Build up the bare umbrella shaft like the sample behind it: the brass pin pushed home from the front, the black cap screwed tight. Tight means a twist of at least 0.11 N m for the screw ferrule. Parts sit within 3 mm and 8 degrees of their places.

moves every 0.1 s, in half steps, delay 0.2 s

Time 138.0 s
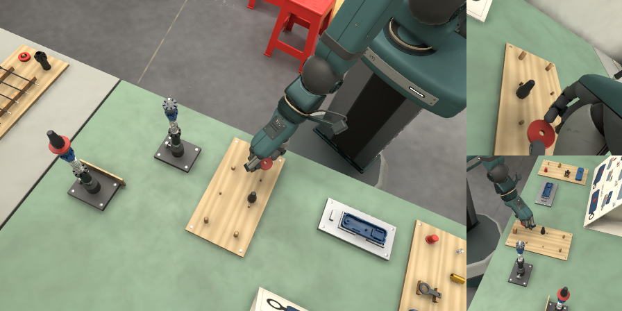C562 R529667334502600495417500444016t518524607i517568608m506543568e583540381

R434426513500512500500
R432426515500510500500m500501498
R432426517502510500500
R432426517500510500500
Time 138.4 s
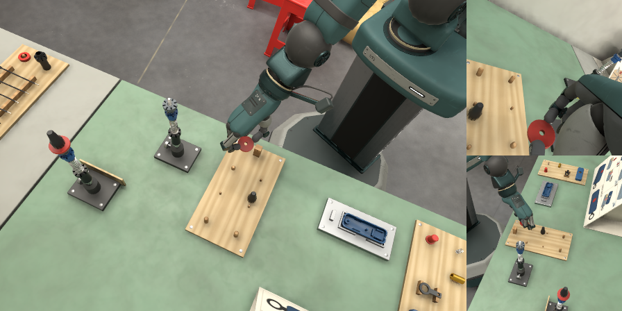C562 R515651336503600495412500452016t518525607i517568608m506543566e589535389

R432426515500510500500
R432426515500508500500
R430432517500508502500
R426452517500510502500
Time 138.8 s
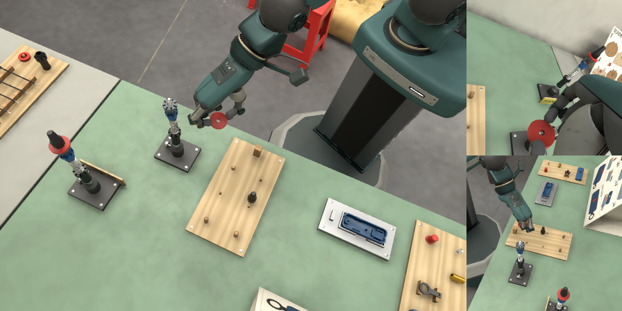C562 R501634339503600495409500459016t518525607i517568608m506544564e589534392

R424472517500510500500
R434490515500508500500
R450500513
R474502510500502502500
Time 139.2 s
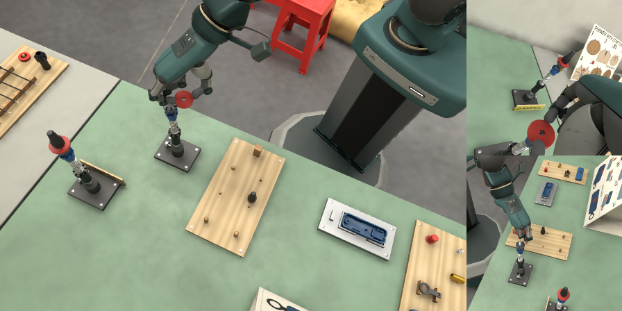C562 R485625342502600495406500465016t518525607i517568608m506544564e584536393

hold
hold
hold
R500502500498504500500
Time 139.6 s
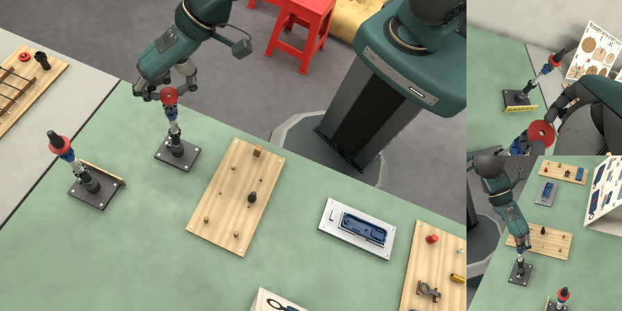C562 R480625343502600495406500466016t518525607i517568608m506544564e580539392

R500502500494510498500
R500502502488516498500
R500502502486520498500
R500502502484522498500
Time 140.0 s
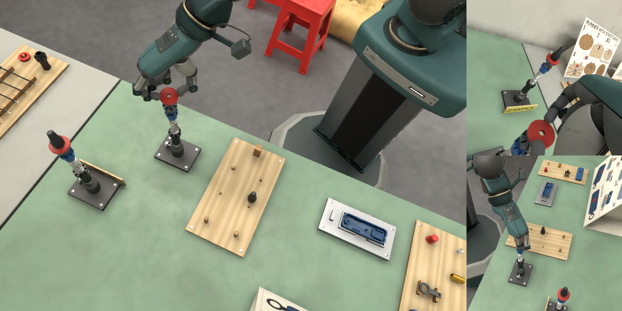C562 R480625343502600491404500471016t518525607i517568608m506544564e580539392

R498504502482524498500
R498504502484520498500
R500506502488516498500
R500506502492510500500
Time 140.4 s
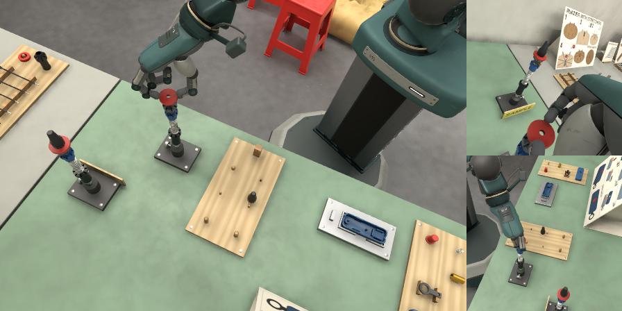C562 R480626343501598478401499488016t518525607i517568608m506544564e581538393

R500508502
R500508500
R500510500
R500510500
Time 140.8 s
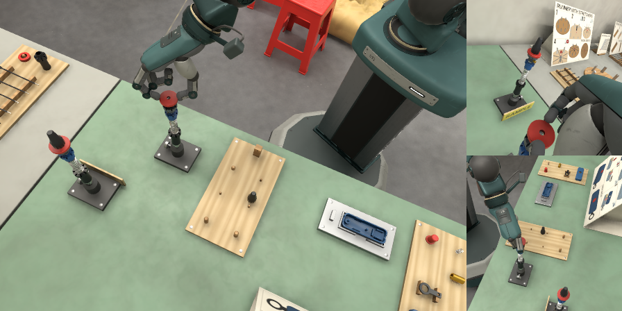C562 R480628343500596473400499494016t518525607i517568608m506544564e581538393

R500510500
R500510500
R500510500
hold
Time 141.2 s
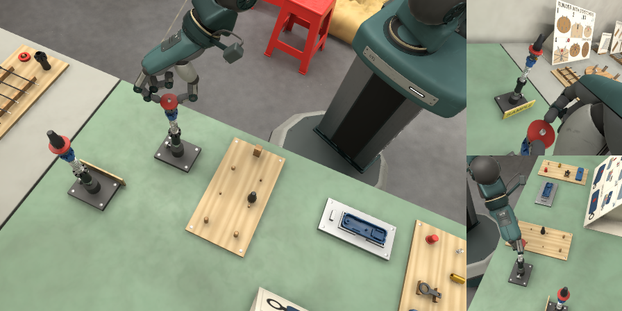C562 R480630343501596474400499494016t518525607i517568608m506544564e580538393

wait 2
Rt499502499i501495498
Rt499500503i500499504m500500501
Rt501492512i498512515m500500503
R500502500t499478517i496529517m500500506
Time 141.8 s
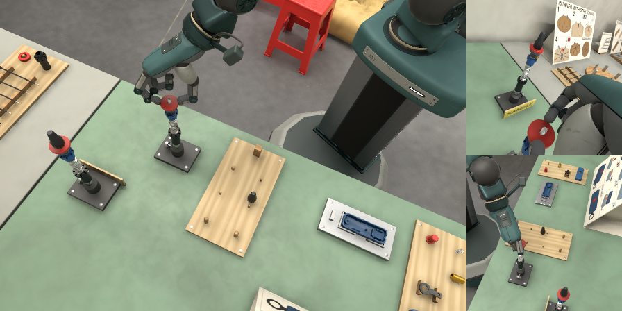C562 R480631343500596474400499494016t518525607i517568608m506544564e579539392

Rt498468513i499535510m500500506
Rt500474506m500500506
Rt500484500m500500505
Rt499494499i501503499
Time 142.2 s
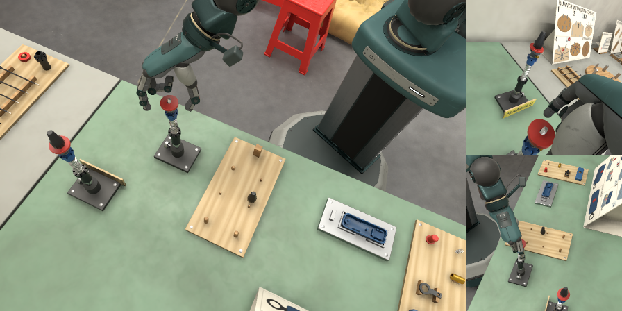C562 R480631343501596474400499494049t517505623i514595625m506544570e579539392

Rt498497499
Rt498498500i500501500
Rt499498500
R500494500t500514501i500484502
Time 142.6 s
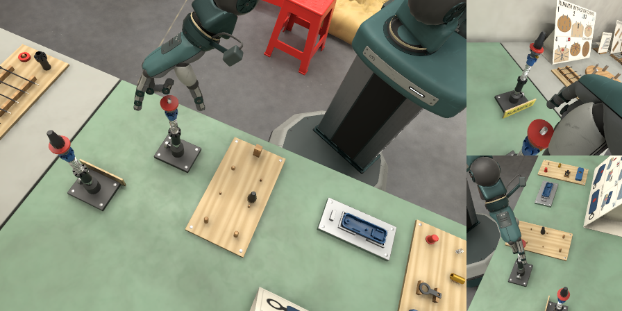C562 R480631343500596474400499494070t516489623i516605624m506544574e579539392

R500476500t500511501i499488502
R504458498t500514501i500487501
R512448494500496502500t500512500i500490500
R526454484502492506500t500512500i500490500
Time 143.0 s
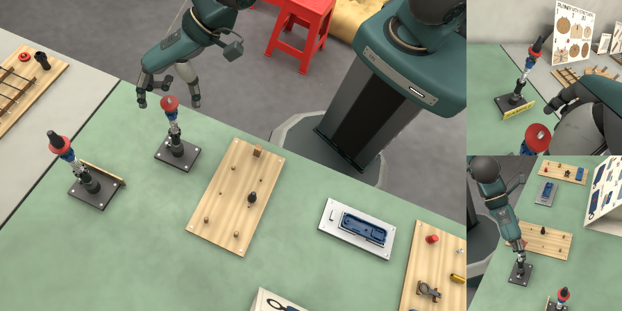C562 R480627343500596474400499494054t515499624i515593626m506544574e580538393

R547484471502484512500t500512500i500490500
R559516463502480514500t500511500i500490500
R559540463504480514500t500510500i500489500
R555554465504480512500t500509500i500488500
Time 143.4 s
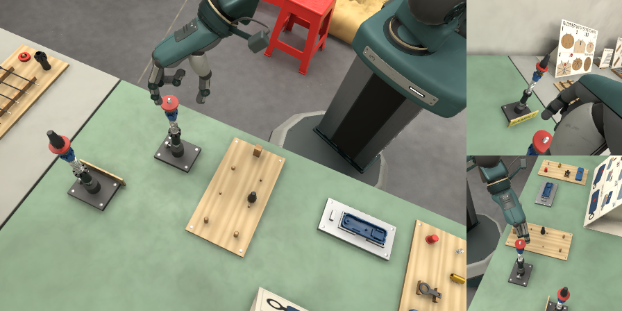C562 R487621339496597474401492485035t515513625i515581626m506544574e587535394

R555562465502482512500t500509500i500494500
R555564467502482512500t500503500i500494500
R555562467502482510500t500503500
R553562467502482510500t500502499i500494499m500500499
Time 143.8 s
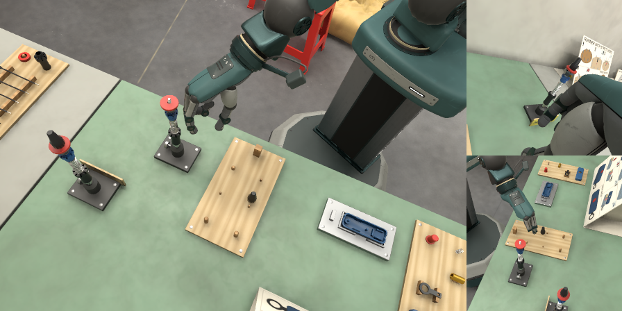C562 R499633332490596475406483470018t515524625i515570626m506544574e590534393

R553562467500482512500t500502500i500499500m500499500
R553562467500482512500
R555562467500482512500i500502500
R553560467500482512500
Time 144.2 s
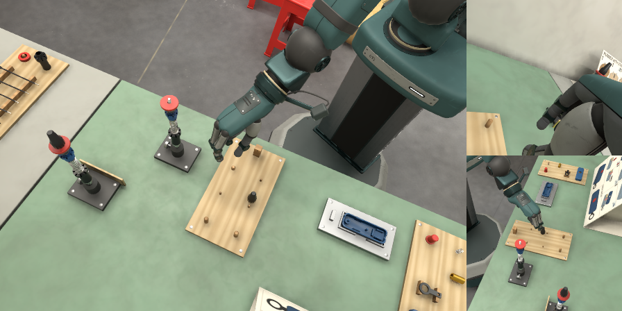C562 R510647325485596475413475457014t515526624i515566626m506543574e588536388

R549556471502482510500
R542548475500484510500
R534534479500488508500
R524522484500492504500
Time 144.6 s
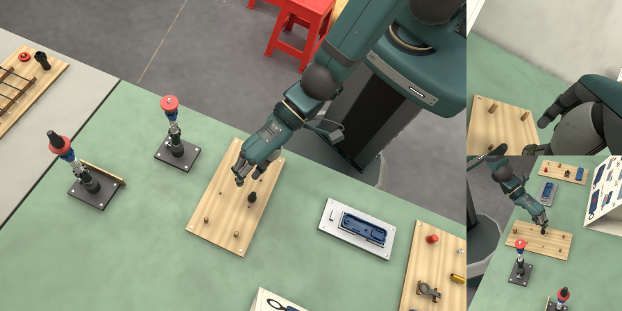C562 R520659319480594474422468446014t515526625i516567625m506543574e583541379

R512510492
hold
hold
R498500498504500494500
